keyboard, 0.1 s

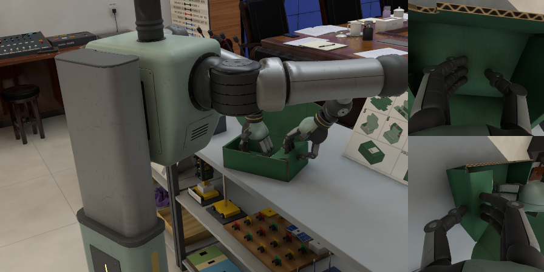R 253 655 1401, -50 79 35, -66 -61 44, 23, tips 0 -25 142, 23 15 144, 0 15 145, -23 15 145. L 135 718 1493, 2 100 -1, -83 2 55, 30, tips 0 25 143, 23 -23 146, 0 -23 146, -23 -23 146. Base. Camera 738, -3 38 92, 100 7 0

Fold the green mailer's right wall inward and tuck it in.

R> f2 k2 l2 z8 L> z4
